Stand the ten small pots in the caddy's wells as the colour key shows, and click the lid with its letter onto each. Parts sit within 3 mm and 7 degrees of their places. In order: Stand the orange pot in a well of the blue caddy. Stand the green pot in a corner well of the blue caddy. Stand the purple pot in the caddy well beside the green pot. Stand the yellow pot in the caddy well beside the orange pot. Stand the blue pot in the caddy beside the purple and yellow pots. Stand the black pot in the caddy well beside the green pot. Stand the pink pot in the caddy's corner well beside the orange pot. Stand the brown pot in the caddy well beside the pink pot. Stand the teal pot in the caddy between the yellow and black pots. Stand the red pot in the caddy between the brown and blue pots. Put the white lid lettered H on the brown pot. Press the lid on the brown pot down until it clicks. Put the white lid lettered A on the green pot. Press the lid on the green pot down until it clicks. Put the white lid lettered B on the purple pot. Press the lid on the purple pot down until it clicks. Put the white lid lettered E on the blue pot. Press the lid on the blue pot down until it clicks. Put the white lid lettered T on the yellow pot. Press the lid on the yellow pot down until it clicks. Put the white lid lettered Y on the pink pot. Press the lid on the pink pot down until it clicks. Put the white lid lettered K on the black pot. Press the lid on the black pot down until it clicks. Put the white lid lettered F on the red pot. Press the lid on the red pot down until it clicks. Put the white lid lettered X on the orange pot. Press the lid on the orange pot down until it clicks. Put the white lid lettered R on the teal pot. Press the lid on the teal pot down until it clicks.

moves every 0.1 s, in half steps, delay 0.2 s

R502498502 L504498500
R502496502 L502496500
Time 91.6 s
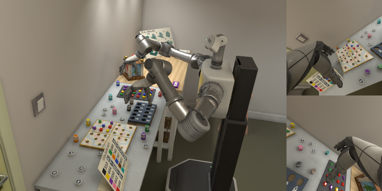C528 R485691681500600500402500518104t509490633i525612635m507613635r489613631e553666748 L504672551500600500598500482104t509510633i525388635m506387635r489387631e561654472

R502490502e498492498 L502488502e496492500
R502480500e498482498 L502480502e496482502
R504470500e498474498 L504470500e496476500
R504462502e500466500 L504462500e496468500
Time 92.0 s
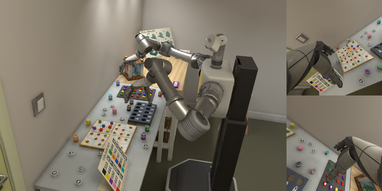C528 R485690681500600500402500518104t509490633i525612635m507613635r489613631e553665748 L504670551500600500598500482104t509510633i525388635m506387635r489387631e561653473

R502454502e500458500 L504456502e496460500
R502450502e498456498 L504450502e494456502
R502448502e498456498 L502446500e494456502
R502452500e498458498 L502452500e494458502
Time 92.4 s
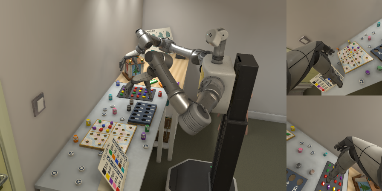C528 R485681681500600500402500518104t509490633i525612635m507613635r489613631e553658748 L504662551500600500598500482104t509510633i525388635m506387635r489387631e561646473

R502454500e498458498 L504454500e496460502
R502462502e498464498 L504462502e496464502
R504466502e500468500 L504466502e496468502
R504466502e500470500 L502466500e496470500
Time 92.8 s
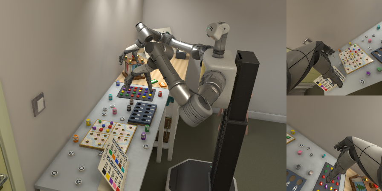C528 R485671681500600500402500518104t509490633i525612635m507613635r489613631e553648748 L504652551500600500598500482104t509510633i525388635m506387635r489387631e561636473

R502460502e498464498 L502460500e496466500
R502460500e498464498 L504460502e494464502
R504460500e498464498 L504460502e494464502
R504460502e498464498 L502460500e496464500
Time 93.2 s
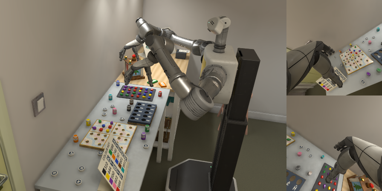C528 R485664681500600500402500518104t509490633i525612635m507613635r489613631e553640748 L504645551500600500598500482104t509510633i525388635m506387635r489387631e561628473

R502458502e500460500 L502458500e496462500
R502456502e498458498 L504456502e496458502
R502460502e498464498 L504460502e496464500
R502460502e498464498 L504460500e496464500
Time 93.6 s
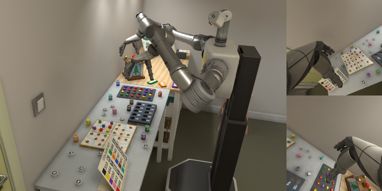C528 R485655681500600500402500518104t509490633i525612635m507613635r489613631e553632748 L504635551500600500598500482104t509510633i525388635m506387635r489387631e561620473

R502454500e498458498 L504454500e496460502
R504460500e498462498 L504458500e494464502
R504460502e500464500 L504460500e494464502
R502456502e500458500 L502456502e494458502
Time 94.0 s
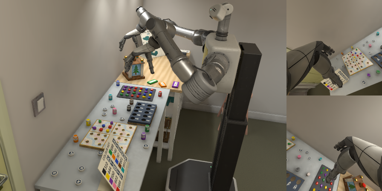C528 R485646681500600500402500518104t509490633i525612635m507613635r489613631e553623748 L504626551500600500598500482104t509510633i525388635m506387635r489387631e561611473

R502456502e500458500 L502456502e496458502
R504462502e498466498 L504462500e496466502
R504462502e498468498 L504462500e496468500
R502460500e498462498 L504460502e494464502
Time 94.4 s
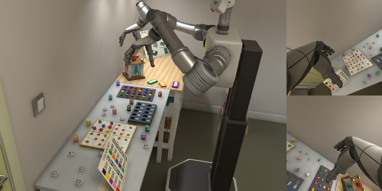C528 R485637681500600500402500518104t509490633i525612635m507613635r489613631e553614748 L504618551500600500598500482104t509510633i525388635m506387635r489387631e561602473

R502462502e498464498 L504462502e494464502
R504466502e500466500 L504466500e498466500
R504472502e500470500 L504472500e498470500
R504482502e500482500 L504482500e496484500
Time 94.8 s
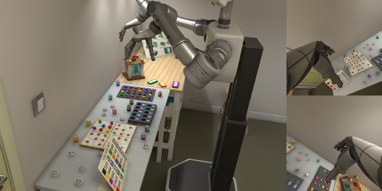C528 R485629681500600500402500518104t509490633i525612635m507613635r489613631e553606748 L504610551500600500598500482104t509510633i525388635m506387635r489387631e561594473

Le494496502
L502496502
hold
hold
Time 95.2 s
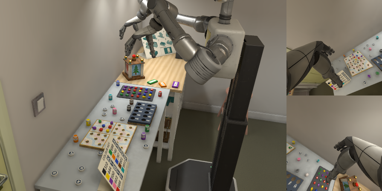C528 R485626681500600500402500518104t509490633i525612635m507613635r489613631e554601748 L504607551500600500598500482104t509510633i525388635m506387635r489387631e561589472

hold
hold
L504498500 B504507500
B511519500
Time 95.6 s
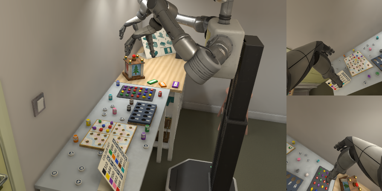C528 R485626681500600500402500518104t509490633i525612635m507613635r489613631e554601748 L504607551500600500598500482104t509510633i525388635m506387635r489387631e561589472

B519532500
B525542500
B528547500
B528545500
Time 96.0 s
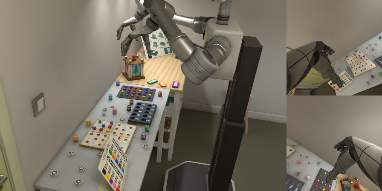C528 R481626677500600499402500518104t509490633i525612635m507613635r489613631e548601742 L500606546499600499598500482104t509510633i525388635m506387635r489387631e556590466

B524539500
B517528500
B508514500
hold
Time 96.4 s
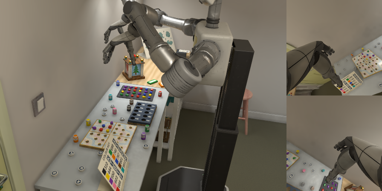C528 R462627655501600501402500518104t509490633i525612635m507613635r489613631e533601725 L481608525501600501598500482104t509510633i525388635m506387635r489387631e541589449

R508496510
hold
hold
hold
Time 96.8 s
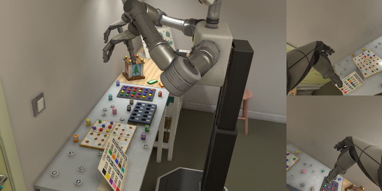C528 R463626656500600500402500518104t509490633i525612635m507613635r489613631e531601723 L483606526500600500598500482104t509510633i525388635m506387635r489387631e538589446

hold
hold
hold
hold
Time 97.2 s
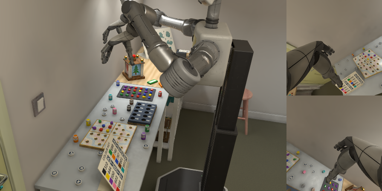C528 R461626654500600500402500518104t509490633i525612635m507613635r489613631e530601722 L481607524500600500598500482104t509510633i525388635m506387635r489387631e538590446

L504498502
L502500502502500500500
L502504510508500498500
L505510524516498493500e492508502
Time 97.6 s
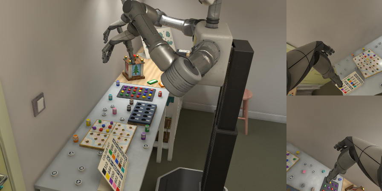C528 R462626655500600500402500518104t509490633i525612635m507613635r489613631e531601722 L482607525500600500598500482104t509510633i525388635m506387635r489387631e538589446

L510514540526496489500e494508502
L516516555535494484500e492518500
L519518569547492478500e490524502
L522516579557488469500e492528500
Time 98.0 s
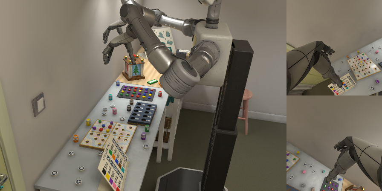C528 R462626655500600500402500518104t509490633i525612635m507613635r489613631e530601722 L483610532506599515599496484104t509510633i525388635m506387635r489387631e538591446

L524508587564482461500e490532500
L524498593574476451500e488538505
L520484593581470440500e492542502
L510470586587462428500e492550502
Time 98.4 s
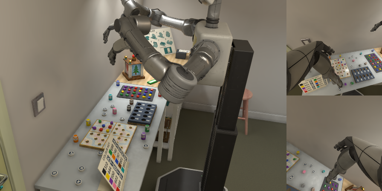C528 R462626655500600500402500518104t509490633i525612635m507613635r489613631e530601722 L487612551525579555597477489104t509510633i525388635m506387635r489387631e536596446

L493458574590456414500e490556504
L470456555592452402500e492558506
L443460533593448390500e494564506
L420476510595444378500e496566510
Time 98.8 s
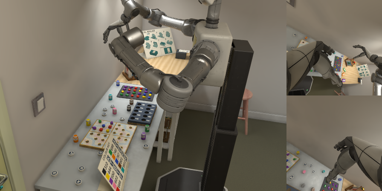C528 R462626655500600500402500518104t509490633i525612635m507613635r489613631e530601722 L487602570529512595574434486104t509510633i525388635m506387635r489387631e535605447

L399504484594442370500e500568510
L384540463594440364500
L381588443594438358500
L391634433592436358500
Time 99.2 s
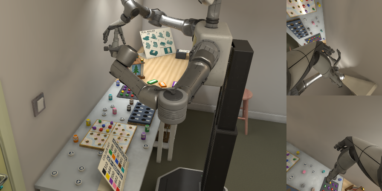C528 R462626655500600500402500518104t509490633i525612635m507613635r489613631e530601722 L469596571477450584519413454104t509510633i525388635m506387635r489387631e535617448

L415670432590436362500e509566516
L443680444588436372500e505568520
L469660471587442388500e493572532
L486628505586450406500e482576545
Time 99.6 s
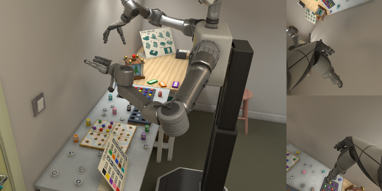C528 R462626655500600500402500518104t509490633i525612635m507613635r489613631e530601722 L441628553402488517486477404104t509510633i525388635m506387635r489387631e537632451

L491596528585454420500e474578555
L489584531585448424500e475582567
L491592512577440427500e485582569
L501602486559436429500e501576562
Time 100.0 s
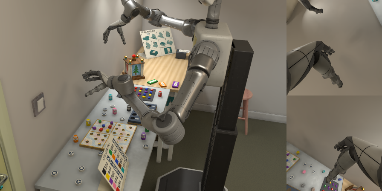C528 R462626655500600500402500518104t509490633i525612635m507613635r489613631e530601722 L437657553415552495528538412104t509510633i525388635m506387635r489387631e535649459

L515606467541440434500e510566554
L528602465529446441500e516556545
L539596468522452447500e516548539
L543582476516460453500e516540535
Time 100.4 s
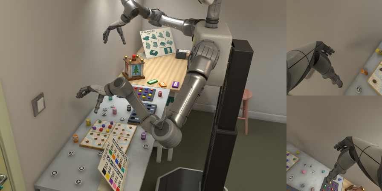C528 R462626655500600500402500518104t509490633i525612635m507613635r489613631e530601722 L439681550454589495580538454104t509510633i525388635m506387635r489387631e535664472

L543568484512468457500e513534531
L542554488508474466500e509526528
L536540492505480474500e505520522
L526526497503486482500e503514518
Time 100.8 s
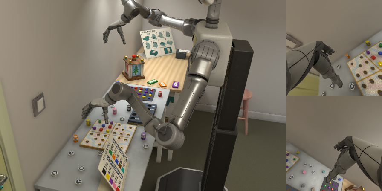C528 R462626655500600500402500518104t509490633i525612635m507613635r489613631e530601722 L449699545488599498598512482104t509510633i525388635m506387635r489387631e540673479

L516514497501492488500
hold
hold
L502498500
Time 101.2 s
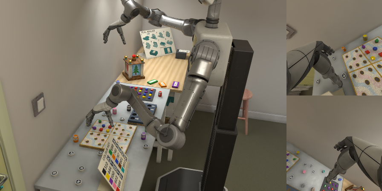C528 R462626655500600500402500518104t509490633i525612635m507613635r489613631e530601722 L455705544500600500600500491104t509510633i525388635m506387635r489387631e542676482

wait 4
L504496500
hold
hold
hold
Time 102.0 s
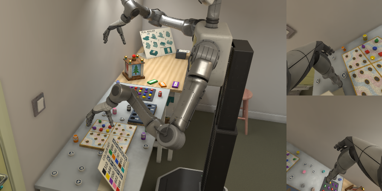C528 R462626655500600500402500518104t509490633i525612635m507613635r489613631e530601722 L455704544500600500600500491104t509510633i525388635m506387635r489387631e541676482

hold
Lr500509501
Lr499540495
Li501500500r500565467
Lr500554446
Lr502524453
Lr501504477
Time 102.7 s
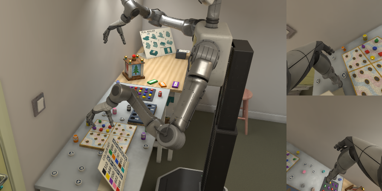C528 R462626655500600500402500518104t509490633i525612635m507613635r489613631e530601722 L455704544500600500600500491104t509510633i525388635m506387635r487433622e542676482

Lr501500491
Lr500500495
L494502502500498500500t501495501i500504501m500504500
L482512509500496500500t501491501i500508501m500507500
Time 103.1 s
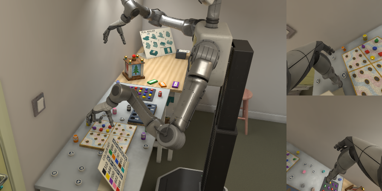C528 R462626655500600500402500518104t509490633i525612635m507613635r489613631e530601722 L455704544500600500600500491104t509510633i526388635m506387635r489457575e542676482

L469520513500486500500t502489500i500510500m500510500
L459526518500474502500t502490500i500510499m500510500
L455528520500466502500t502491500i500509500m500510500
L457528520500462500500t502491500i500509500m500510500
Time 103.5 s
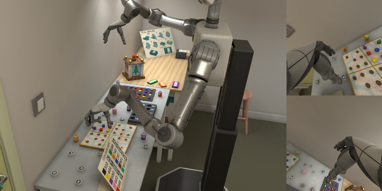C528 R462626655500600500402500518104t509490633i525612635m507613635r489613631e530601722 L451707546501600500600499496089t510501634i526397636m506395635r489457571e539678486

L457526520498462500500t502490500i500510500m500511500
L457526518498462502500t502489500i500511500m500511500
L457528518498462502500t502490500i500511500m500511500
L457528518500462502500t501491500i500506500m500510500
